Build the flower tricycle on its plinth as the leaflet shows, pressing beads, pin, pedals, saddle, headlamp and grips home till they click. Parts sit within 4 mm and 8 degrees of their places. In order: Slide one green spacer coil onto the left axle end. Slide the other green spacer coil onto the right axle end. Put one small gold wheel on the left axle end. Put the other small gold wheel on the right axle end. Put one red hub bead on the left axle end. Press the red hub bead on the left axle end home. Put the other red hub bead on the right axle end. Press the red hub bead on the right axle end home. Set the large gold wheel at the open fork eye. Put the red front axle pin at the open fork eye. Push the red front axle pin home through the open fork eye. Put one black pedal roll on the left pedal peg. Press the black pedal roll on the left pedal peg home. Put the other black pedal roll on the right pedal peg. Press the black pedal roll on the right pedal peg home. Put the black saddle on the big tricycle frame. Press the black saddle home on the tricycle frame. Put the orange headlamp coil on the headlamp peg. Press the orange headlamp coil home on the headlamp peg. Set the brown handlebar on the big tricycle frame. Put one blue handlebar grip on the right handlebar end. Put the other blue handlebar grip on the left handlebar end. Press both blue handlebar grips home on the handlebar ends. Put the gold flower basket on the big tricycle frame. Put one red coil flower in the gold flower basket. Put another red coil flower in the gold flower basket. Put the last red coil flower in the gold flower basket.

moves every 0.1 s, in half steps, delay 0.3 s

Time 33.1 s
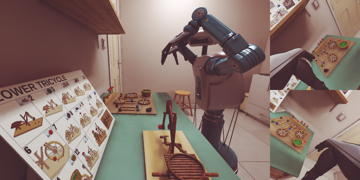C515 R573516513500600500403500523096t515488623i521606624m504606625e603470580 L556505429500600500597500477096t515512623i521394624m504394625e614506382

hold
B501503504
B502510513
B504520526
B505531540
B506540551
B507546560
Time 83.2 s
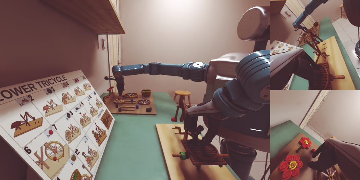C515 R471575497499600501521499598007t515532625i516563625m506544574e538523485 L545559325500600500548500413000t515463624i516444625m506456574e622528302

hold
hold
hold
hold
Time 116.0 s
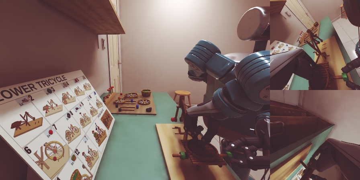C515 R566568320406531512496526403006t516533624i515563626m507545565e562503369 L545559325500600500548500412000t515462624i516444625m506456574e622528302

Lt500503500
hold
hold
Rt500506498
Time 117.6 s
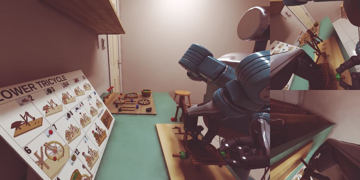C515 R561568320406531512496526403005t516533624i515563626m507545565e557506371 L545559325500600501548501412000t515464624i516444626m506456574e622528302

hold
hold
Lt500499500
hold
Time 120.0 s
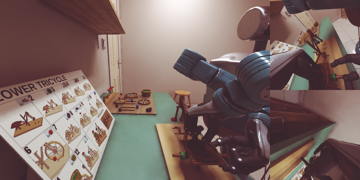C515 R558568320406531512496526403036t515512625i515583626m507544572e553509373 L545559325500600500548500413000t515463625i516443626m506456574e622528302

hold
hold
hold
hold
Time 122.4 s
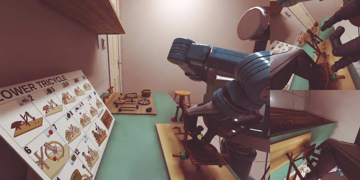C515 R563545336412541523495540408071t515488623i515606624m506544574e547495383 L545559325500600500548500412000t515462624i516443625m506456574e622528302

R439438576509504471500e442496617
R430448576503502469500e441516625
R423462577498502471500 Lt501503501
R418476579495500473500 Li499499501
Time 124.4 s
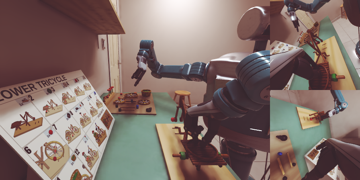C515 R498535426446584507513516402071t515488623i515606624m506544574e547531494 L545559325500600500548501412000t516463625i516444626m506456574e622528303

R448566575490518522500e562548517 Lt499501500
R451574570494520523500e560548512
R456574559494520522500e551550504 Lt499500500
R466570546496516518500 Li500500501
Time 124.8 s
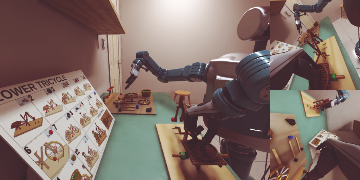C515 R486546444438578506501508400071t515488623i515606624m506544574e561541501 L545559325500600500548500413000t516463625i516442625m506456574e622528302

R476556529496510514500
R486540516498506508500
R495522506 Li500499500
Lt499500499
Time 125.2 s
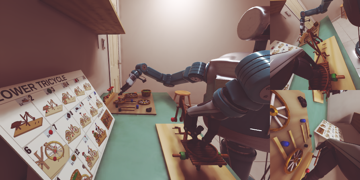C515 R476562458428568512486502401071t515488623i515606624m506544574e574552502 L545559325500600500548500413000t516463625i516443626m506456574e622528303

hold
hold
hold
Lt501500500
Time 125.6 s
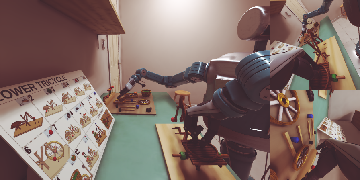C515 R475566460426566513484501401071t515488623i515606624m506544574e575553502 L545559325500600500548501412000t515463625i516444626m506456574e622528303

hold
hold
hold
hold
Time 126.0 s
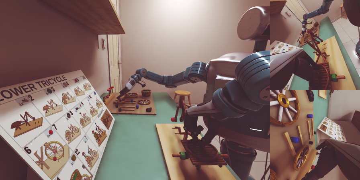C515 R475566460426566513484501401071t515488623i515606624m506544574e575553502 L545559325500600501548501412000t515463624i516444625m506456574e622528303

hold
hold
hold
hold
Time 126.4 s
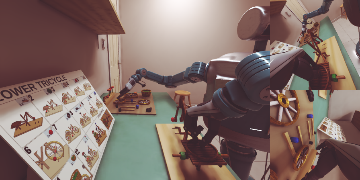C515 R475566460426566513484501401071t515488623i515606624m506544574e575553502 L545559325500600501548501412000t515463624i516444625m506456574e622528303

hold
Li499498500
hold
R498502499
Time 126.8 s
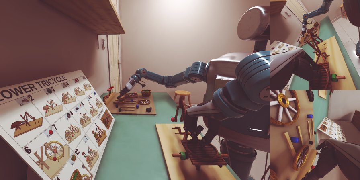C515 R475566460426566513484501401071t515488623i515606624m506544574e575553502 L545559325500600501548501412000t515463624i516444625m506456574e622528303

R498508499 Lt500499501
R499516497498500499500
R499528497
R498536499e506512496
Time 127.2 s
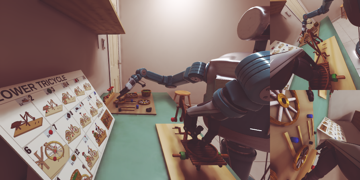C515 R475566460426566513484501401071t515488623i515606624m506544574e575553502 L545559325500600501548501412000t515463624i516443625m506456574e622528303

R498538499e507518494 Lt500501500
R498532499
R498522499 Li500500501
R500514500 Lt500501500
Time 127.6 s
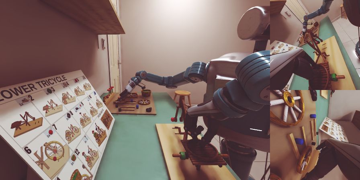C515 R475571459426567512484501401071t515488623i515606624m506544574e576554502 L545559325500600500548500413000t515462625i516443625m506456574e622528303

hold
hold
hold
hold
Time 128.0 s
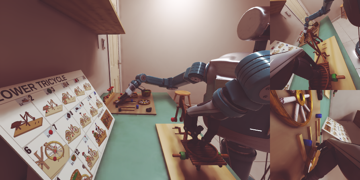C515 R475576459426566512484501401071t515488623i515606624m506544574e577556501 L545559325500600500548500412000t515463624i516444626m506456574e622528302

hold
hold
Li499498500
hold
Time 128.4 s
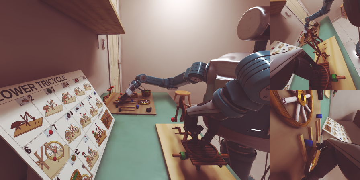C515 R475576459426566512484501401071t515488623i515606624m506544574e577556501 L545559325500600501548501412000t515463624i516444626m506456574e622529302

hold
hold
hold
hold
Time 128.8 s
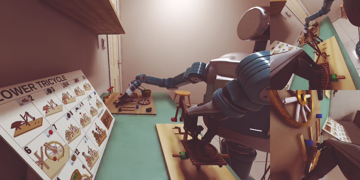C515 R475576459426566512484501401071t515488623i515606624m506544574e577556501 L545559325500600501548501412000t515463624i516444626m506456574e622529302

hold
hold
hold
hold
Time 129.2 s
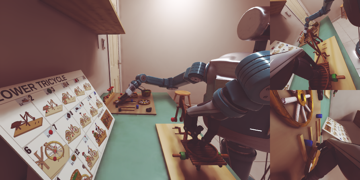C515 R475576459426566512484501401071t515488623i515606624m506544574e577556501 L545559325500600501548501412000t515463624i516444626m506456574e622529302

hold
hold
hold
hold
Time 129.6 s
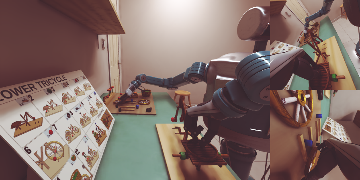C515 R475576459426566512484501401071t515488623i515606624m506544574e577556501 L545559325500600501548501412000t515463624i516444626m506456574e622529302

hold
hold
hold
hold
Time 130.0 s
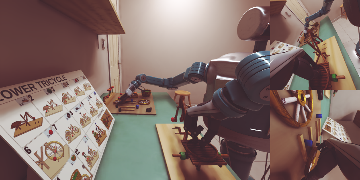C515 R475576459426566512484501401071t515488623i515606624m506544574e577556501 L545559325500600501548501412000t515463624i516444626m506456574e622529302

Li500498500
hold
hold
hold
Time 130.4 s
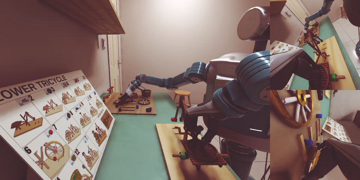C515 R475576459426566512484501401071t515488623i515606624m506544574e577556501 L545559325500600501548501412000t515463624i516444626m506456574e622529302

hold
Rt500511502i500496502
hold
Rt500509501i500496501
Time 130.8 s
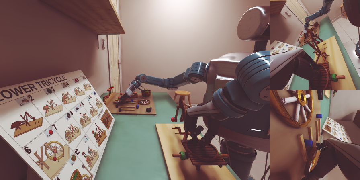C515 R475576459426566512484501401071t515488623i515606624m506544574e577556501 L545559325500600500548500413000t515462624i516443625m506456574e622528302

Rt500505500i500493501 Lt500501501i499500501
Rt500501500i500496501
Rt500506501i500492502m500500499
Rt500513502i500488503m500500497
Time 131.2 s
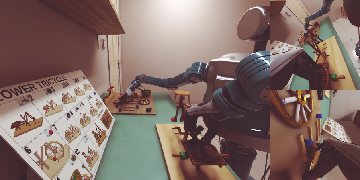C515 R475576459426566512484501401060t515498625i515602625m506544574e577556501 L545559325500600500548500413000t515462624i516443625m506456574e622528302

Rt500515502i500486503
R498498499t501515501i500487502m500500497
R498494499m500500497 Li500499500
R499484497m500500497
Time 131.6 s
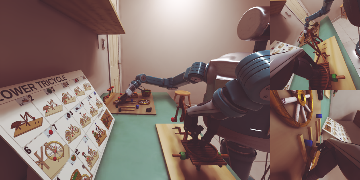C515 R475576459426566512484501401059t515498624i515599626m506544573e577556501 L545559325500600500548501412000t515462625i516444626m506456574e622528302

R501470494501500498500m500500497 Lt500502500
R504460482501500494500 Li500499500
R509458460499500488500m500500497e471474502 Li500499499
R516462437499498482500e456474495
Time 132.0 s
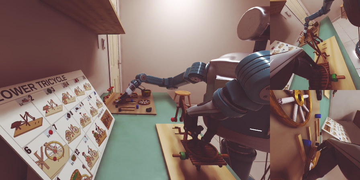C515 R475575459426567512484501401057t515499625i515598626m506544569e576555502 L545559325500600500548500412000t515462625i516444626m506456574e622528302

R519468414500498476500m500500497e441466490
R524474399498498471500e428454485 Lt500502500
R527478393499498469500t500514501m500501498e422450478 Li500500501
R528480392499498469500
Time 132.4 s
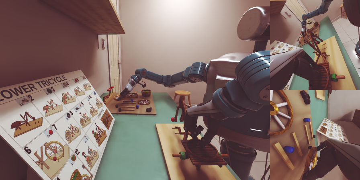C515 R477566452432572512485502401057t515499625i515598626m506544566e571550502 L545559325500600500548500413000t515462624i516443625m506456574e622528303

R528482392497498468500
R528486392495498467500
R528488392495498467500
R528490392495498467500
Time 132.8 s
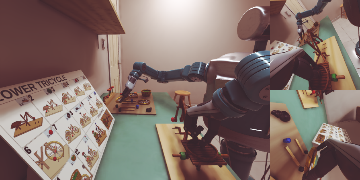C515 R483562430449585510487504401058t515499625i515598626m506545563e555540498 L545559325500600500548500412000t515463624i516444625m506456574e622528303

R529492392495496467500
R529496392495496467500 Lt500501501
R528498392494498469500 Li499498501
R529502392493498468500e454454422
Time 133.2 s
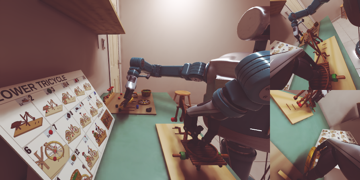C515 R491559404473596507489504401058t515499625i515598626m506545563e536524483 L545559325500600500548501412000t515463624i516445625m506456574e622528303

R529504392493498468500e459460417
R529506392493498468500e465466414
R528510392495498467500 Li499497500
R527508393494496469500
